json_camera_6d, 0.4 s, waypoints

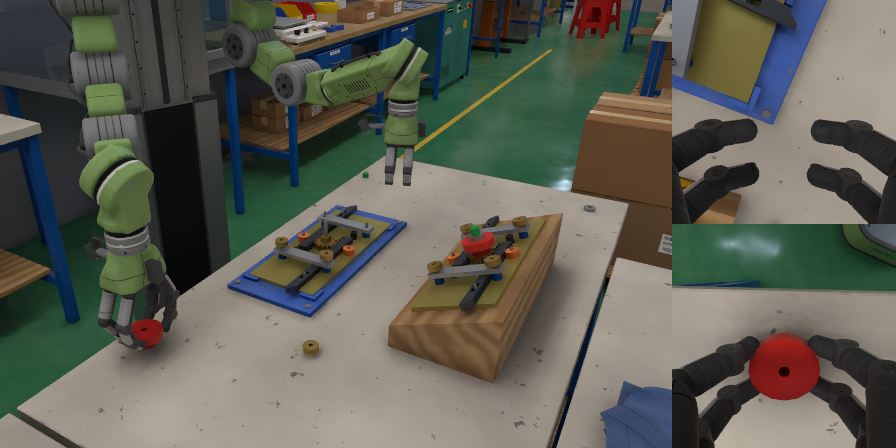R -299 165 922, 0 89 45, 46 -40 79, 36, tips 19 -26 146, 18 26 146, -18 27 146, -18 -26 146. L 136 -93 1285, 0 89 45, 15 -45 88, 36, tips 19 26 131, 18 -26 130, -18 -26 130, -18 26 131. Base. Camera 598, 0 -89 -45
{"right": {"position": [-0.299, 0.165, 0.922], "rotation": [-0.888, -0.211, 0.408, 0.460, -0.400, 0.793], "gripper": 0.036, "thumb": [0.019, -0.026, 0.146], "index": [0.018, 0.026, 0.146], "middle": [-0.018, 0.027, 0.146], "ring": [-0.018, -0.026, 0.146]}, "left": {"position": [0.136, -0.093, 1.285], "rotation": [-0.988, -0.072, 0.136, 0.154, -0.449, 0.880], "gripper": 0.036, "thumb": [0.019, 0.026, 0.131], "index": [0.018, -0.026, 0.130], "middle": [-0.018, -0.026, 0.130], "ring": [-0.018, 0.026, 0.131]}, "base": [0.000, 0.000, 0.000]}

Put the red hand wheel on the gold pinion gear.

{"right": {"position": [-0.237, 0.109, 0.966], "rotation": [-0.951, -0.142, 0.276, 0.311, -0.427, 0.849], "gripper": 0.021, "thumb": [0.019, -0.014, 0.143], "index": [0.018, 0.009, 0.141], "middle": [-0.018, 0.009, 0.141], "ring": [-0.018, -0.009, 0.141]}, "left": {"position": [0.136, -0.093, 1.285], "rotation": [-0.987, -0.073, 0.142, 0.160, -0.446, 0.881], "gripper": 0.035, "thumb": [0.019, 0.026, 0.131], "index": [0.018, -0.026, 0.130], "middle": [-0.018, -0.026, 0.130], "ring": [-0.018, 0.026, 0.130]}, "base": [0.000, 0.000, 0.001]}
